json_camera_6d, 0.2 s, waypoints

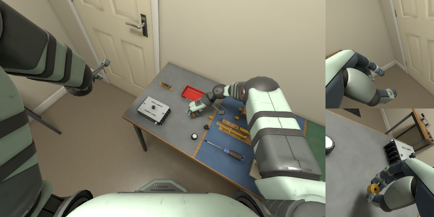R 169 34 799, 0 52 85, -99 10 -5, 12, tips 13 26 104, 19 52 105, 5 50 105, -8 36 47. L -262 -135 573, 19 -1 98, 81 57 -15, 18, tips 13 -18 105, 13 -61 106, 6 -37 62, -9 -34 55. Base. Head 0 58. Camera 746, 0 -53 -85
{"right": {"position": [0.169, 0.034, 0.799], "rotation": [0.111, 0.847, -0.519, -0.994, 0.097, -0.054], "gripper": 0.012, "thumb": [0.013, 0.026, 0.104], "index": [0.019, 0.052, 0.105], "middle": [0.005, 0.050, 0.105], "ring": [-0.008, 0.036, 0.047]}, "left": {"position": [-0.262, -0.135, 0.573], "rotation": [0.560, -0.820, -0.117, 0.807, 0.572, -0.147], "gripper": 0.018, "thumb": [0.013, -0.018, 0.105], "index": [0.013, -0.061, 0.106], "middle": [0.006, -0.037, 0.062], "ring": [-0.009, -0.034, 0.055]}, "base": [0.000, 0.000, 0.000], "head": [0.001, 1.013]}

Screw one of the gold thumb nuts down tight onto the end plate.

{"right": {"position": [0.186, 0.042, 0.783], "rotation": [0.128, 0.845, -0.519, -0.992, 0.112, -0.064], "gripper": 0.000, "thumb": [0.014, 0.038, 0.100], "index": [0.018, 0.045, 0.103], "middle": [0.005, 0.044, 0.103], "ring": [-0.008, 0.035, 0.048]}, "left": {"position": [-0.263, -0.135, 0.573], "rotation": [0.560, -0.820, -0.117, 0.807, 0.572, -0.147], "gripper": 0.018, "thumb": [0.013, -0.018, 0.105], "index": [0.012, -0.061, 0.105], "middle": [0.006, -0.037, 0.062], "ring": [-0.009, -0.034, 0.055]}, "base": [0.000, 0.000, 0.000], "head": [-0.002, 1.011]}
